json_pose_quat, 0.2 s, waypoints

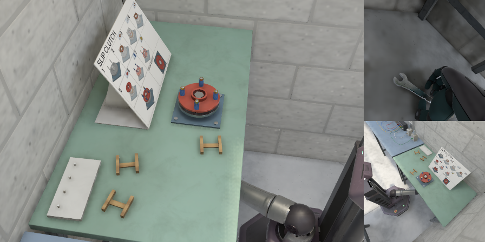R 608 -287 2, 1 -6 -100, 16 -98 6, 13, tips 18 27 107, 17 66 108, 6 43 74, -10 40 66, -22 39 60. Base. Camera 360 815 1875, 12 -68 -73, -99 -17 0
{"arm": {"position": [0.608, -0.287, 0.002], "rotation": [0.032, 0.996, 0.081, 0.000], "gripper": 0.013, "thumb": [0.018, 0.027, 0.107], "index": [0.017, 0.066, 0.108], "middle": [0.006, 0.043, 0.074], "ring": [-0.010, 0.040, 0.066], "little": [-0.022, 0.039, 0.060]}, "base": [0.000, 0.000, 0.000]}

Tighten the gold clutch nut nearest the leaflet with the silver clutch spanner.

{"arm": {"position": [0.607, -0.288, -0.002], "middle": [0.007, 0.043, 0.074], "ring": [-0.010, 0.041, 0.065], "little": [-0.021, 0.039, 0.059]}}
